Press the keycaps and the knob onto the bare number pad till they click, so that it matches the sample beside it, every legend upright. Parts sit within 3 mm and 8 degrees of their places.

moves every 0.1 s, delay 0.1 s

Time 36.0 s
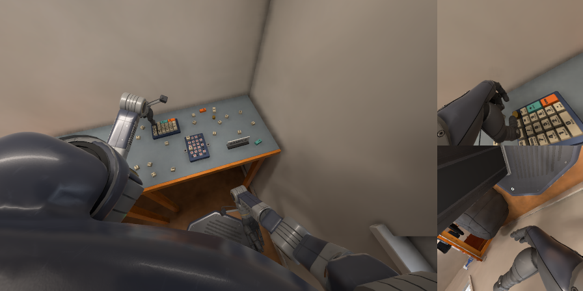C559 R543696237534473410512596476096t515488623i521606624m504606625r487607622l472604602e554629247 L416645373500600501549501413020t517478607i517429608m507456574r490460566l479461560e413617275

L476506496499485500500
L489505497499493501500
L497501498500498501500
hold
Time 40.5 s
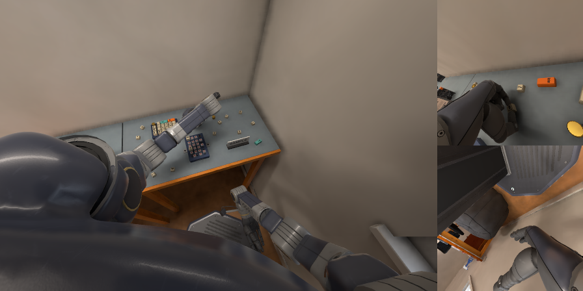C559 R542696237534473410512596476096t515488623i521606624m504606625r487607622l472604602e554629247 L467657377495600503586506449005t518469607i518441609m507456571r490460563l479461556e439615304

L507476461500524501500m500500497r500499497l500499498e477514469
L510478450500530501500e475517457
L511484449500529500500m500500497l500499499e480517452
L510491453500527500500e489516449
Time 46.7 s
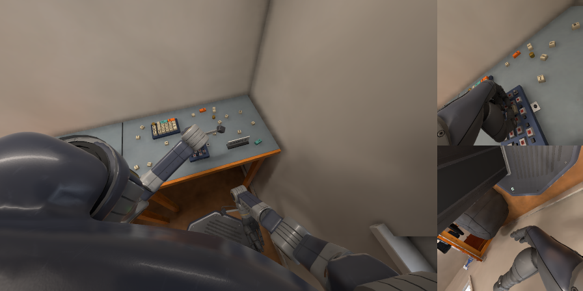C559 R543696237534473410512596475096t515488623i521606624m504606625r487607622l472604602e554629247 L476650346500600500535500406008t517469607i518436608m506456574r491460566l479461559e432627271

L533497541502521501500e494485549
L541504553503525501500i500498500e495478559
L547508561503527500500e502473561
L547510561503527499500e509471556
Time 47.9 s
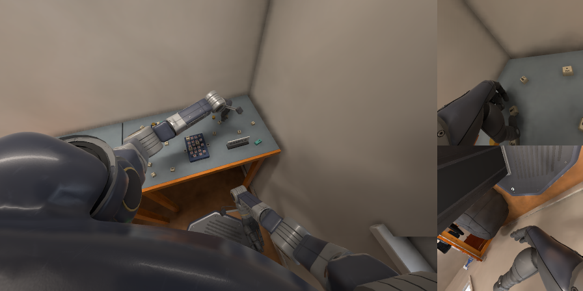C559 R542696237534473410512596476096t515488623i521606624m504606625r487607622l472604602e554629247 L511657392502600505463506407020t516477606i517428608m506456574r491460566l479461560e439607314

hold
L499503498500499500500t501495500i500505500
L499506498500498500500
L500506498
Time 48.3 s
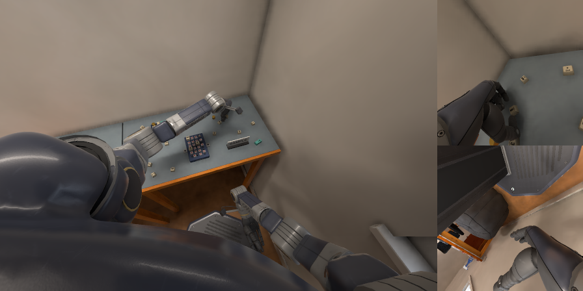C559 R542696237534473410512596476096t515488623i521606624m504606625r487607622l472604602e554629247 L511658391502600505464506407019t517477606i517429608m506456574r491460566l479461560e439607314

L500503499i500505500
Lt500499500i501505500
Lt500499500i501505500
Lt500497500i501505500
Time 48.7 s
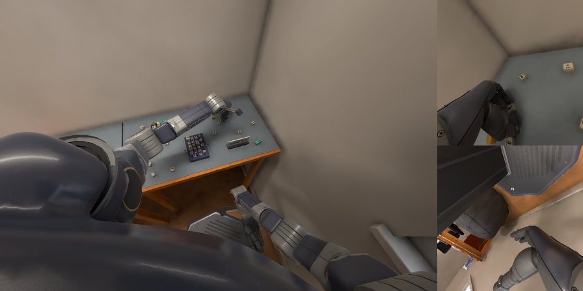C559 R542696237534473410512596476096t515488623i521606624m504606625r487607622l472604602e554629247 L510660391502600505465506407011t517472607i517435608m506456574r491460566l479461560e439608313

Lt500497500i500505500
Lt500496500i500505500
Lt500496500i500505500
Lt500500499i500501499
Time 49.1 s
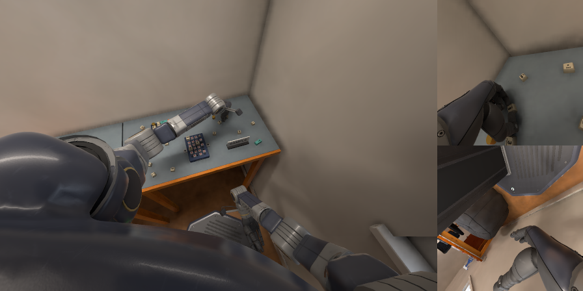C559 R542696237534473410512596476096t515488623i521606624m504606625r487607622l472604602e554629247 L510660391502600506465506407006t517469607i518441608m506456574r491460566l479461560e439608313

Lt501498498i501503498m500500498r500500498l500500498
L500499499m500500497r500500497
L500495498t501496498i501504498m500500497l501500497
L495487492500504500500m500500497r500500497
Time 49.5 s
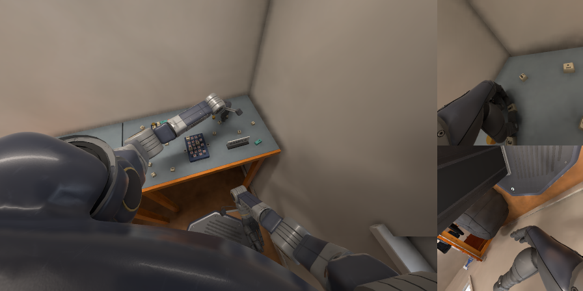C559 R542696237534473410512596476096t515488623i521606624m504606625r487607622l472604602e554629247 L510660391502600505465506407006t518469607i518441608m506456573r491460565l479461558e439608313

L488480484500508500500m500500497r499500497l500500498
L477480472500515500500t499498498m500500497l500500498e466502483
L469482462500521500500e456502474
L462486454500525500500m500500497r500499498l500499498e453502465
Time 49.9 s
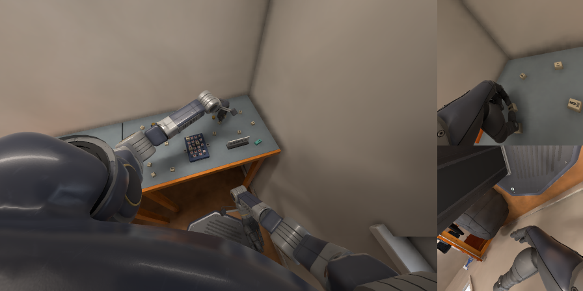C559 R542696237534473410512596476096t515488623i521606624m504606625r487607622l472604602e554629247 L503652383503600505450506414005t518468607i519440608m506456569r490460561l479461555e425609305

L458490448500527500500e453500458
L456493445499527500500
L457496445499527501500
L461499450499527501500
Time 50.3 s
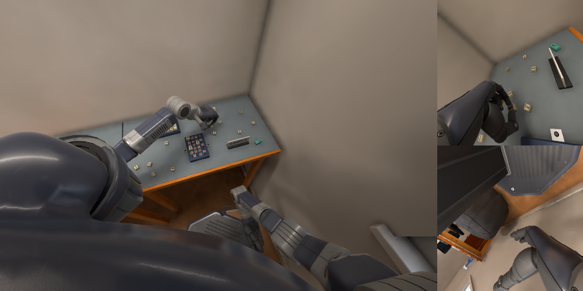C559 R543696237534473410512596476096t515488623i521606624m504606625r487607622l472604602e554629247 L486648361505600505421507439005t518468607i519440608m506456566r490459560l478460554e407608285

L466503457499525500500
L475506468499519500500
L483508478499512500500e491495485
L491506489
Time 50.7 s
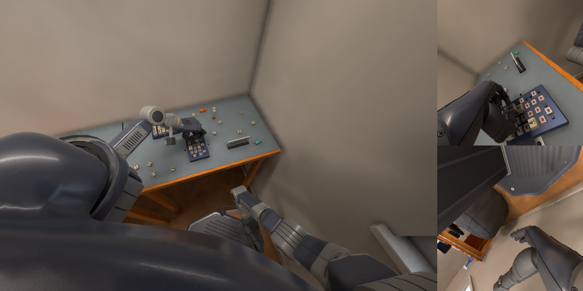C559 R543696237534473410512596476096t515488623i521606624m504606625r487607622l472604602e554629247 L473649345506600503406507467005t518468607i519440608m506456566r490459560l478460554e401606273

L497503496499502501500
hold
hold
L501500500500496500500
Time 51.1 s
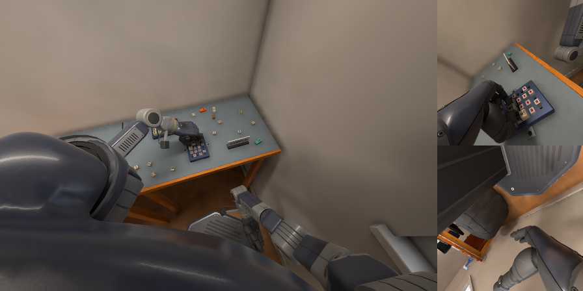C559 R543696237534473410512596476096t515488623i521606624m504606625r487607622l472604602e554629247 L471651343506600502405506470005t518468607i519440608m506456566r490459560l478460554e400606273

L501500501500494500500
L501502500500496500500
L500503499
L500504499
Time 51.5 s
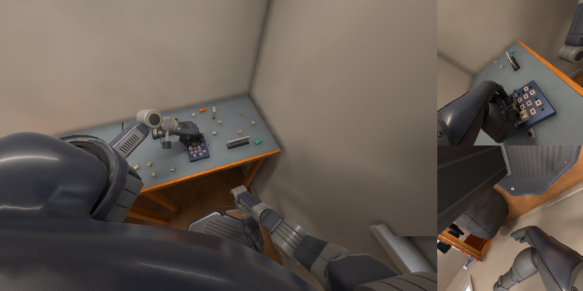C559 R543696237534473410512596476096t515488623i521606624m504606625r487607622l472604602e554629247 L471651344506600502407506465005t518468607i519440608m506456566r490459560l478460554e401606272

L500503499
L500502499
hold
hold
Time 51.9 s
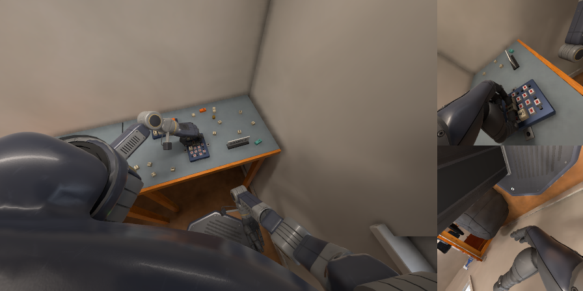C559 R543696237534473410512596476096t515488623i521606624m504606625r487607622l472604602e554629247 L471653344506600502407506464005t518468607i519440608m506456566r490459560l478460554e401607272

Lt499499499i500503499
Lt500500501i500501500
Lt500502500i500498500
Lt500502500
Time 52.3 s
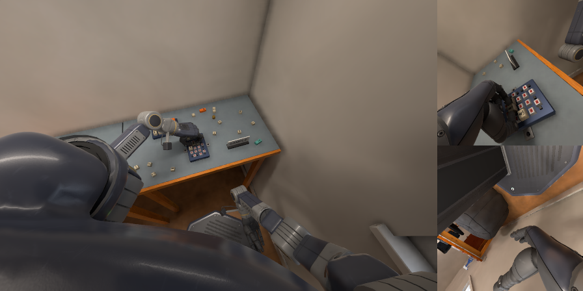C559 R543696237534473410512596476096t515488623i521606624m504606625r487607622l472604602e554629247 L471653344506600502407506464005t518469607i518440608m506456566r490459560l478460554e401607272

hold
hold
L501498499t500499500i499498501
hold
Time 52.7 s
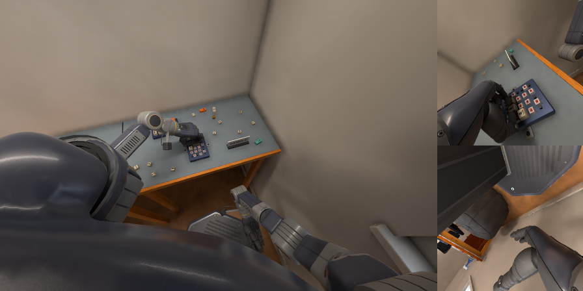C559 R543696237534473410512596476096t515488623i521606624m504606625r487607622l472604602e554629247 L471653344506600502407506464008t518471607i518439608m506456566r490459560l478460554e401607272

L501496499500500502500i499497501m500500501r500500501l500500501
L501494499498500505500i500499500m500500503r500500502l500500502
L500494499498500505500m500500505r500500503l501502503
Lm500500506r500499503l501502503
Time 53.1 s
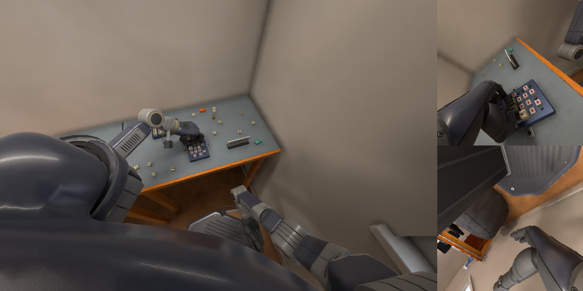C559 R543696237534473410512596476096t515488623i521606624m504606625r487607622l472604602e554629247 L471651344501600500407501464008t518470607i518437608m506456569r490459561l478460556e400605275

Lr500500502l501501503
L501499499m500500503r500500502
Lr500500502
Lt500495499i501506499m500500501r500501502l500500501
L502500498m500500501r500501502l500500501
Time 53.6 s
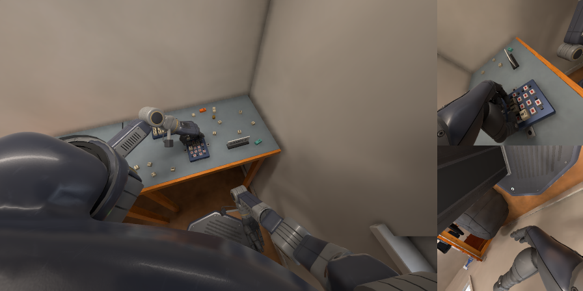C559 R543696237534473410512596476096t515488623i521606624m504606625r487607622l472604602e554629247 L471651344500600500407500464007t518469607i518438608m506456574r490459565l479461559e400605275

hold
L501500498t500498500i500505500
Li500504500
L500501499t500499500i500504500
